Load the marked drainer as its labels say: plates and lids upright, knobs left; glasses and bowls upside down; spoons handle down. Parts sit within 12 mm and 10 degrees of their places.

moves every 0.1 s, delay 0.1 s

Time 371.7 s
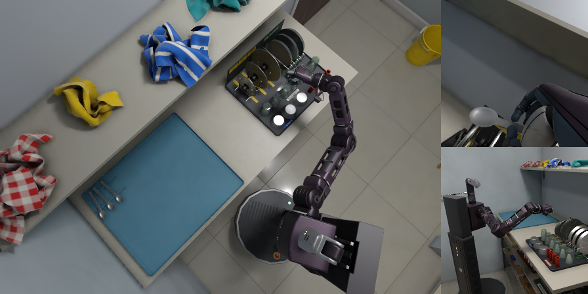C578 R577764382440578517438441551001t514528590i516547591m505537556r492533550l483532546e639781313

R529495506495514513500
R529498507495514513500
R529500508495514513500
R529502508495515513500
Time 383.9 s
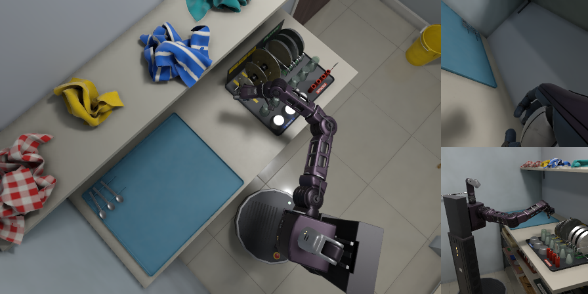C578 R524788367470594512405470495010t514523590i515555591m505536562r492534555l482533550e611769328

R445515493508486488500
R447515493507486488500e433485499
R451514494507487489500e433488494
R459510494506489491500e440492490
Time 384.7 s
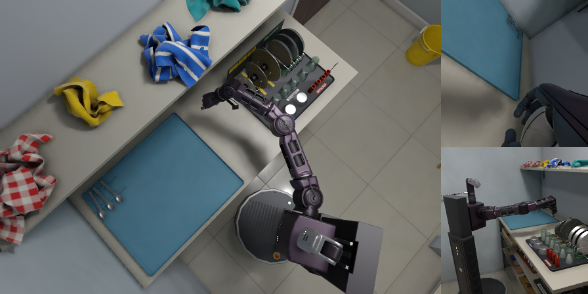C578 R489798363491597522408500461010t514523590i515555591m505536562r492534555l482533550e567761326

hold
hold
hold
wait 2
R503499499
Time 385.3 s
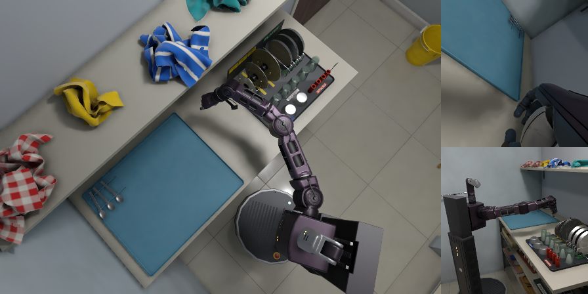C578 R489798363491597522408501461010t514523590i515555591m505536562r492534555l482533550e566761326

hold
hold
hold
hold
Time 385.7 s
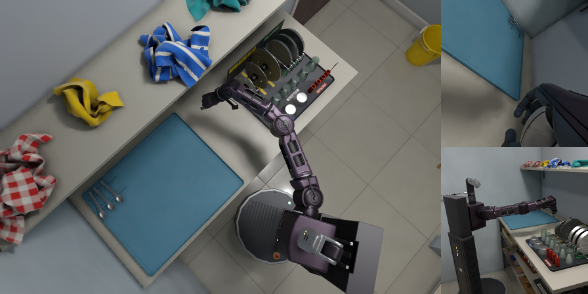C578 R489798363491597522408501461010t514523590i515555591m505536562r492534555l482533550e566761326

B504503505
B512509514
B522517526
B531524537
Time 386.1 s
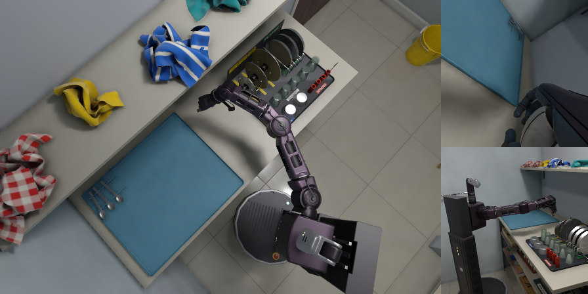C578 R482798359490597522409500458010t514523590i515555591m505536562r492534555l482533550e562761324

B537530546
B543535554
B547539560
R499500498 B549540562
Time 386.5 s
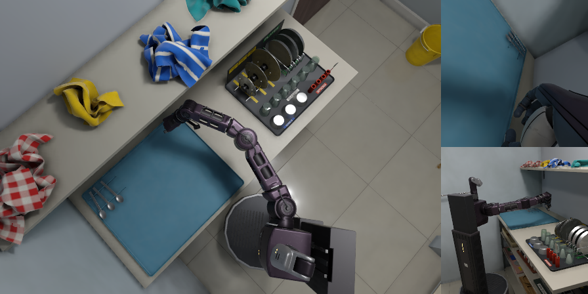C578 R440798331487597520416500445010t514523590i515555591m505536562r492534555l482533550e528761311

B549541561
B547539559
B544536556
B539531549
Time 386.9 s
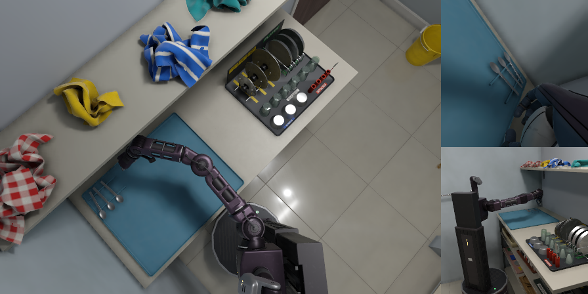C578 R399798294485597518426501432010t514523590i515555591m505536562r492534555l482533550e485761285

B532526539
B523519529
B514511518
B505504507
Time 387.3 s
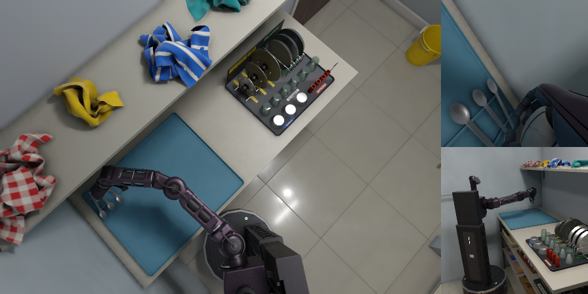C578 R373798261482597516436501424010t514523590i515555591m505536562r492534555l482533550e460761263

hold
hold
hold
hold
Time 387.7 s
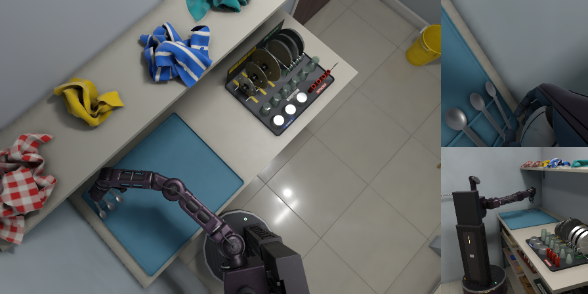C578 R372798259482597516436500423010t514523590i515555591m505536562r492534555l482533550e457761261

hold
hold
R502500499
R503507500
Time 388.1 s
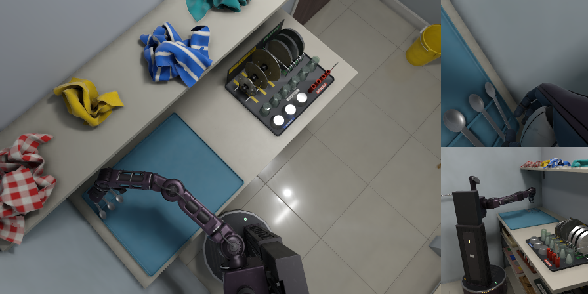C578 R371798258482597516437501423010t514523590i515555591m505536562r492534555l482533550e457761260

R503515500
R504521501
R505523501500501501500
R505520501
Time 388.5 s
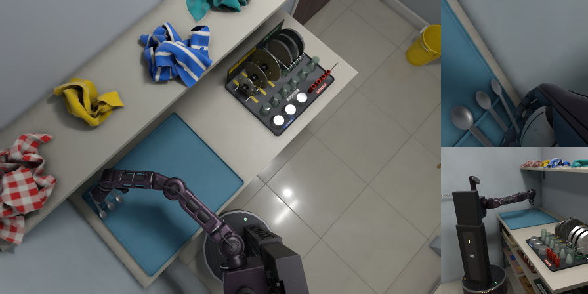C578 R372805259482597516436501423010t514523590i515555591m505536562r492534555l482533550e458763262

R504515501
R503508500
hold
hold
